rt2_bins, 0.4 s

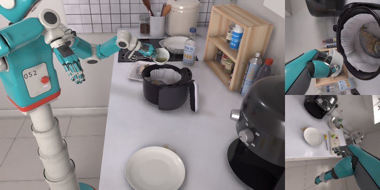R 299 32 321, 0 0 -100, 100 0 0, 63, tips 10 -8 81, 14 69 82, 3 70 83, -8 70 80, -19 69 68. L 236 472 185, 2 63 -77, -95 -22 -20, 0, tips 10 -28 82, 14 -39 82, 4 -33 83, -8 -32 79, -17 -35 72. Camera 866 -283 696, -55 59 -59, 74 68 0

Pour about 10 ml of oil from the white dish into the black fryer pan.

0 128 128 128 128 128 128 0 128 128 128 128 128 128 128 128 128 128 128 128 128 128 128 129 127 132 156 151 130 255 128 128 128 128 128 128 128 128 128 128 129 127 128 129 127
